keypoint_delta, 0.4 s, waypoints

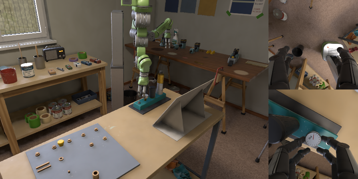R 79 658 1260, 0 100 0, -30 0 -95, 38, tips 18 -27 147, 18 28 147, -18 17 145, -18 -17 145. L 378 518 2207, 0 100 0, 4 0 -100, 126, tips 18 74 147, 18 -74 147, -18 -74 147, -18 74 147. Base. Camera 751, 1 44 90, 100 -2 0

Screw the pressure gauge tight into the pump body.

R501500499499501505499501495t500498500i500502500m500500499r500500499 L500500500500500499500500499 B500500500
